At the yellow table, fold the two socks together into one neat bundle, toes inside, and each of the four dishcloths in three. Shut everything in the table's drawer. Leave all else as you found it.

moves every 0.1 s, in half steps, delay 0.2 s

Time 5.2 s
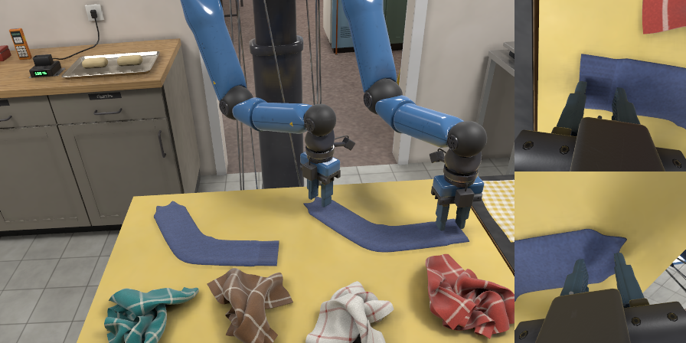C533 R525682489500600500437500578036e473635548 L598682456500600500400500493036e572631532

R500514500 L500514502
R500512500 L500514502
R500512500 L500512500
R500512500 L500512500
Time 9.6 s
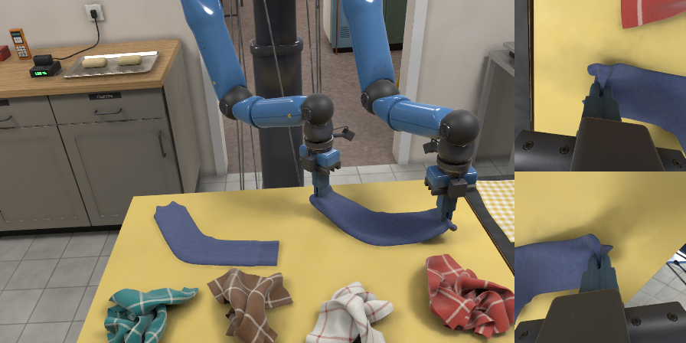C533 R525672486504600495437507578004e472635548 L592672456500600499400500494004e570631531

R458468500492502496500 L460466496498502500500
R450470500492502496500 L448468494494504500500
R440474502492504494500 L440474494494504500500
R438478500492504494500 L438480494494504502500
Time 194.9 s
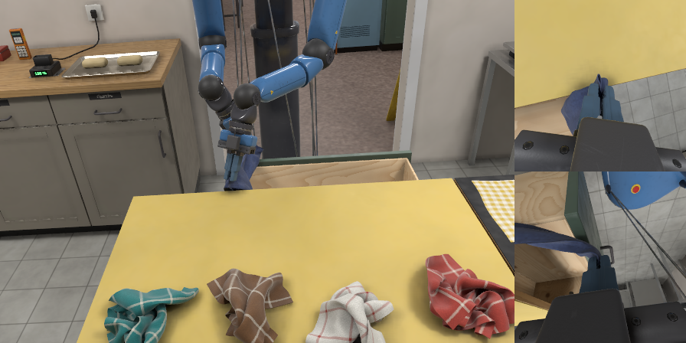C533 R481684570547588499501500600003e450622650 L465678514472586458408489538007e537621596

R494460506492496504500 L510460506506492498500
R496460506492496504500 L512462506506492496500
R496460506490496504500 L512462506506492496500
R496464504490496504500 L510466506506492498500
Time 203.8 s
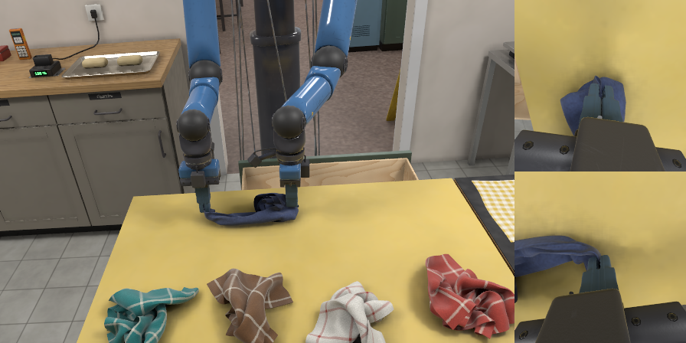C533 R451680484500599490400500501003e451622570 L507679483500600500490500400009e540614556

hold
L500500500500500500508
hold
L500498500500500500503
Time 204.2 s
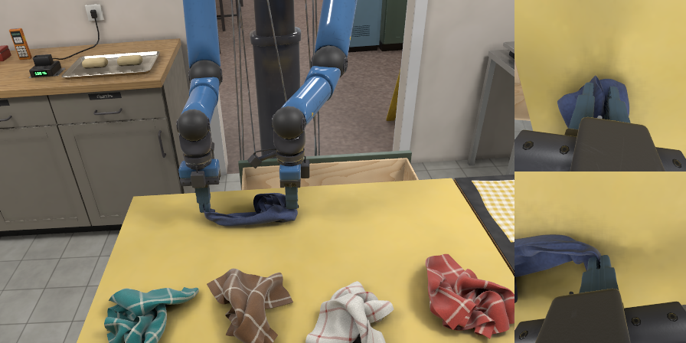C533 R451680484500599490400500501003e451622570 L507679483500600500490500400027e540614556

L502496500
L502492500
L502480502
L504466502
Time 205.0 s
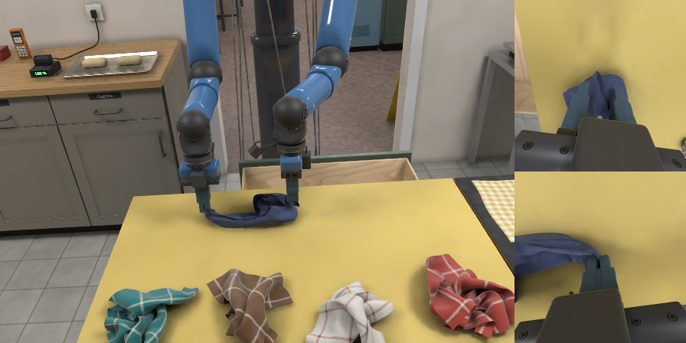C533 R451680484500599490400500501003e451622570 L508671483500600500490500400030e540614556

L504480502498504498500
L504480502498506498500
L506482502498510498500
L508482502496512498500
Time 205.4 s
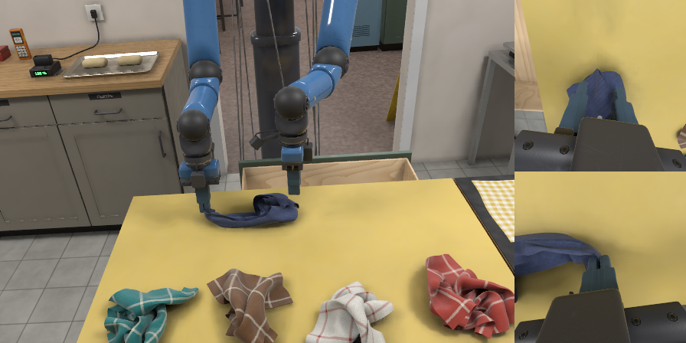C533 R451680484500599490400500501003e451622570 L509667483501600499487499401033e541615557

L508482502496516498500
L506482502494518498503
L506484502494518498500
L506486502494520498500
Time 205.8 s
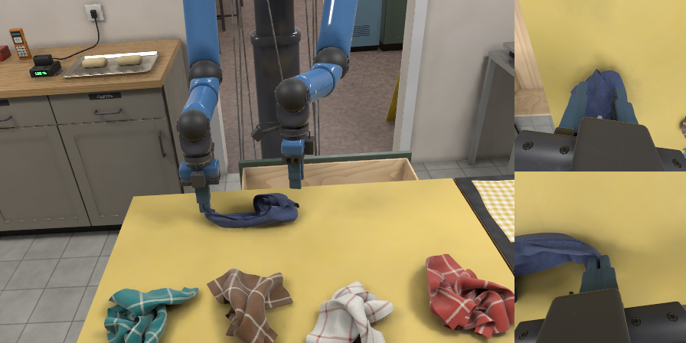C533 R451680484500599490400500501003e451622570 L510663483502600496477496403036e541616558

L508486502494524496500
L510486502492526496500
L508488502492526496500
L508490504492528496503
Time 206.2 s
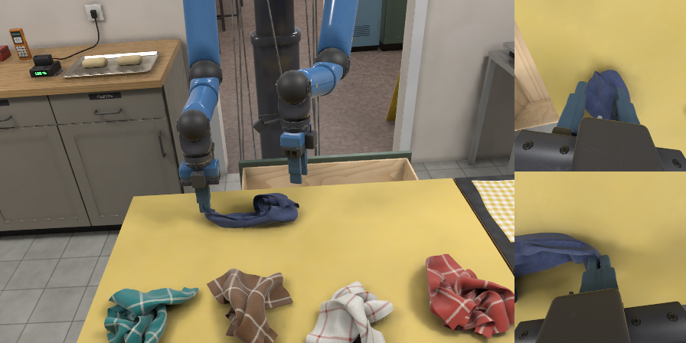C533 R451680484500599490400500501003e451622570 L512659484502599489458491410036e543618562

L508490504490530496500
L510492502490530496504
L510496502490532496500
L510496504490534496500
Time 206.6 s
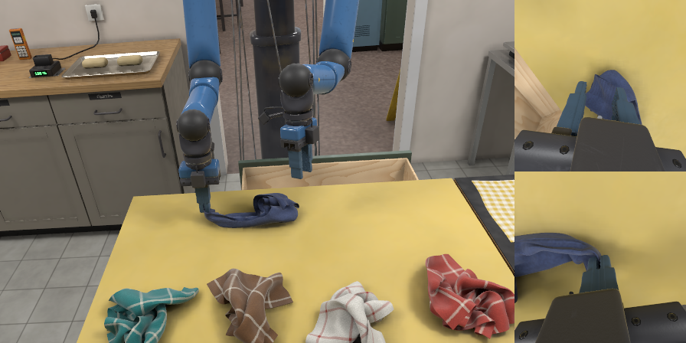C533 R451680484500599490400500501003e451622570 L514657484502598481439487422040e544620566

L508498504492528496500
L506498502494518498500
L504500502496508498500
L500500500
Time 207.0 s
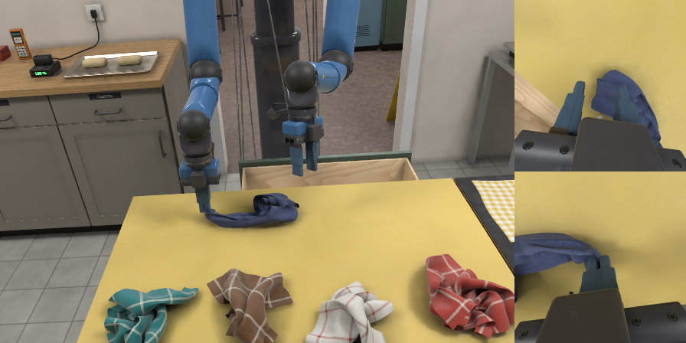C533 R451680484500599490400500501003e451622570 L516657485500597475424484437040e546621569

L498498500500500500500
hold
L500500500500502500500
L500502500500510500500
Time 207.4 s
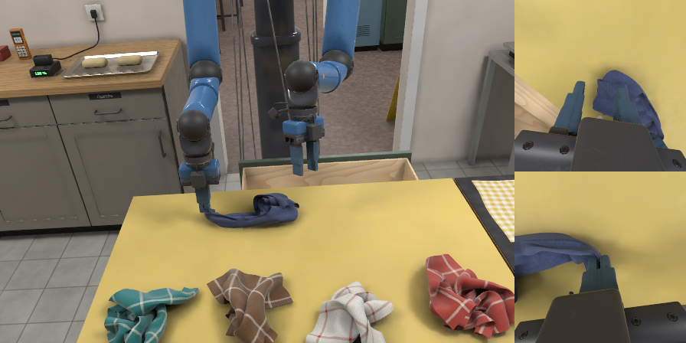C533 R451680484500599490400500501003e451622570 L516657485500597474423484438040e547622570

L498506500500518498500
L498508502500526496500
L496510502500532496500
L496512502500536496500
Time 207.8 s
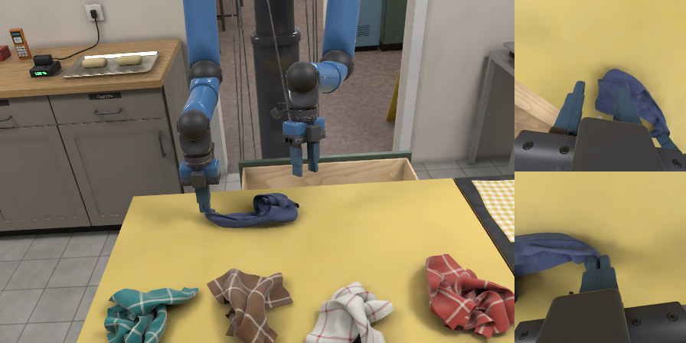C533 R451680484500599490400500501003e451622570 L516658485498597474415485449040e547622571

L496512502502536496500
L496510502502536496500
L496510500500536496500
L498510502500536496500
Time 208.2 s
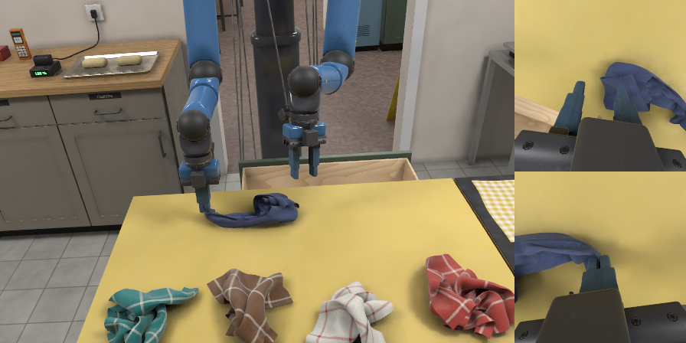C533 R451680484500599490400500501003e451622570 L514660485494597476404488474040e548622571

L496510502500536496500
L496510502500536496500
L496510502500536496500
L496510500500536496500
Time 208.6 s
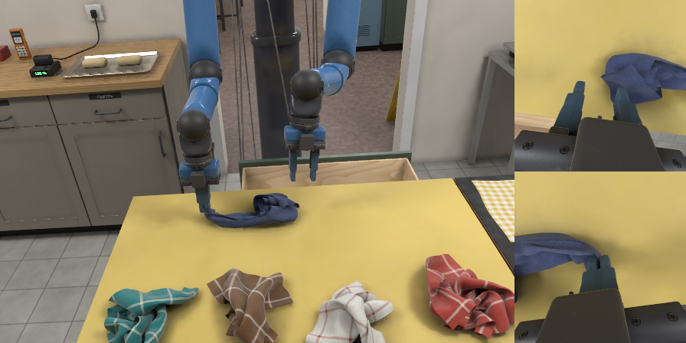C533 R451680484500599490400500501003e451622570 L514662486492597478400491499040e548622571

L496510500500536496500
L496510502502536496500
L496510502502536496500
L496510502500536496500
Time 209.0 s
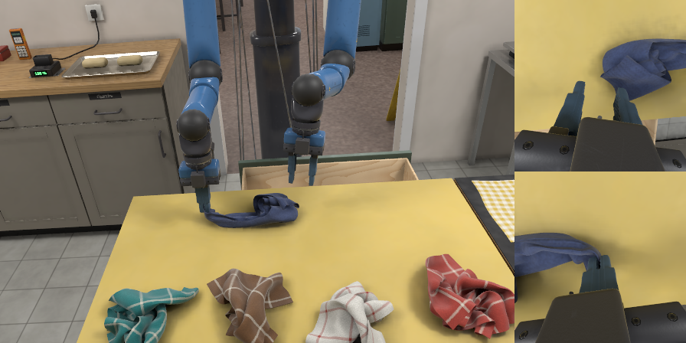C533 R451680484500599490400500501003e451622570 L513665486489598482405495530040e548622570

L496510502500536496500
L496510500500536496500
L496510500500536496500
L496510502500536496500
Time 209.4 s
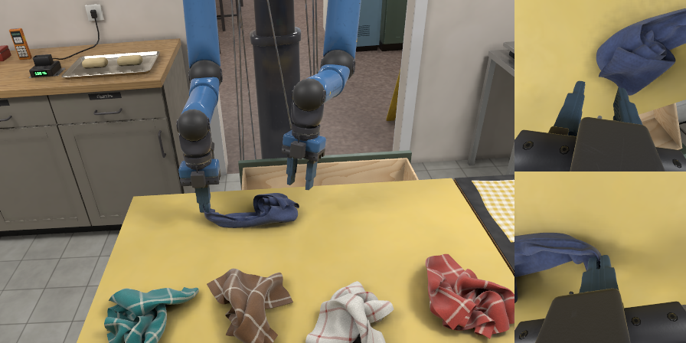C533 R451680484500599490400500501003e451622570 L512668486487598485417497555040e548621569

L496512502500534496500
L498508502500528496500
L498504502500520498500
hold
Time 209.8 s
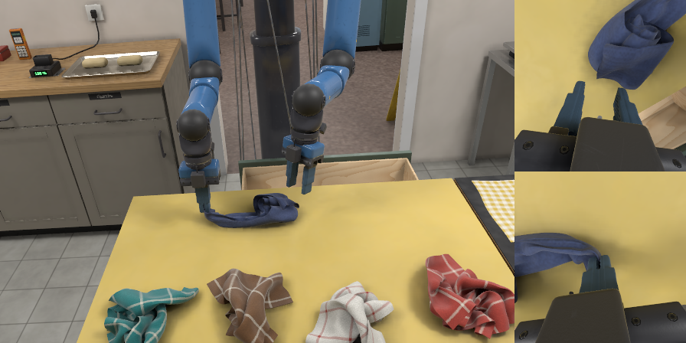C533 R451680484500599490400500501003e451622570 L511670486487598489433500575040e547621567

L500500500500502500500
hold
hold
L498500502500492502500
L496500506498482506500
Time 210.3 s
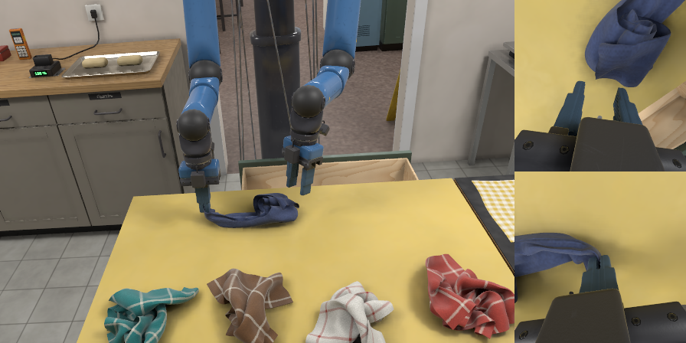C533 R451680484500599490400500501003e451622570 L511670486487599489437500577040e547620567

L494500512498474510500
L494500516498470512500
L494500514498468514500
L494502512498468516500
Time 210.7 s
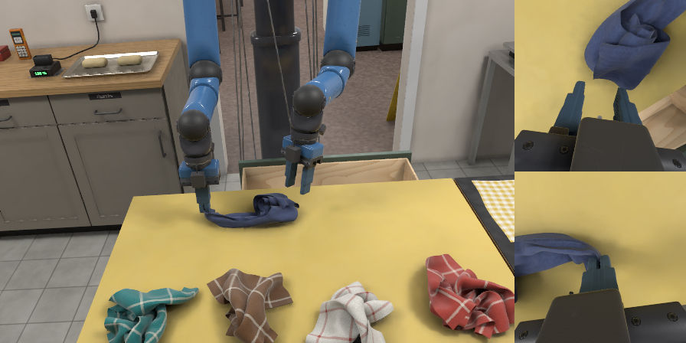C533 R451680484500599490400500501003e451622570 L510671488484598487428497569040e548622570

L494502512500468516500
L494504512500468516500
L494504510500470516500
L494502508500470518497
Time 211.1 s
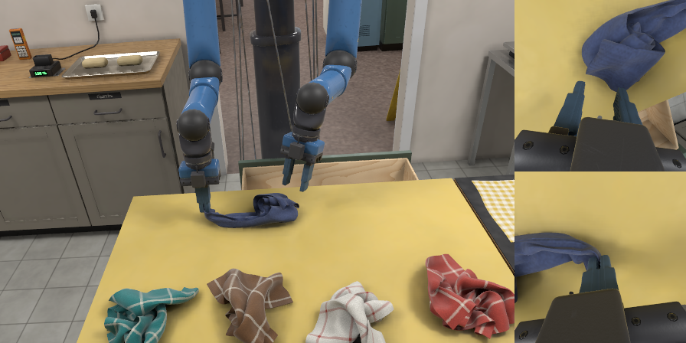C533 R451680484500599490400500501003e451622570 L509671491477595481414489549040e550624576

L496504508502470518497
L496504508502472518500
L494504508502472518500
L494504506502472518500
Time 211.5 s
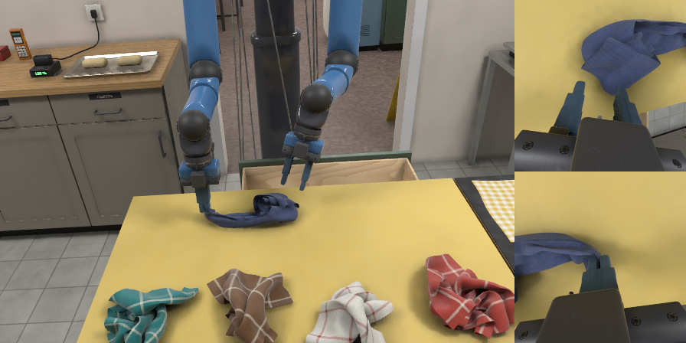C533 R451680484500599490400500501003e451622570 L508672492470592475407477528040e553625582

L496506504502474518500
L496506504502474518500
L496506504504474520500
L496506502504474520500
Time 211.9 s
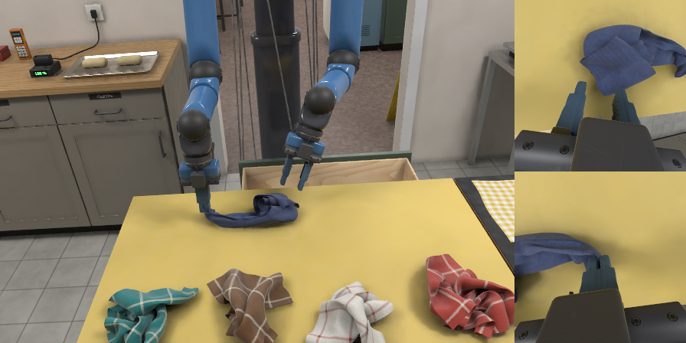C533 R451680484500599490400500501003e451622570 L507673494463588470407463507037e555626587

L496506502504474520500
L494506502504476520500
L496508500504476522500
L496510500504476524500
